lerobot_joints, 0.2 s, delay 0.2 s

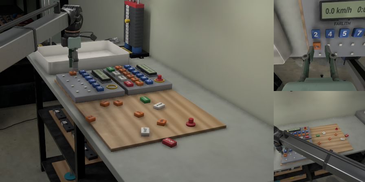R joints -47 93 251 251 0 -93 49, 704 704 85, 0 0 -100, -3 -100 0, 34. Torso joints 617. Base. Camera 169 -889 618, 44 82 -36, 89 -46 3
{"j1.pos": -47.1, "j2.pos": 93.3, "j3.pos": 250.5, "j4.pos": 251.2, "j5.pos": 0.0, "j6.pos": -93.0, "j7.pos": 49.0, "grip.pos": 36, "t1.pos": 616.6, "forward.pos": 0.0, "left.pos": 0.0, "turn_left.pos": 0.0}

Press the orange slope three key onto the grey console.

{"j1.pos": -41.9, "j2.pos": 93.6, "j3.pos": 223.0, "j4.pos": 223.6, "j5.pos": 0.1, "j6.pos": -93.4, "j7.pos": 40.2, "grip.pos": 45, "t1.pos": 616.6, "forward.pos": 0.0, "left.pos": -0.2, "turn_left.pos": 0.0}
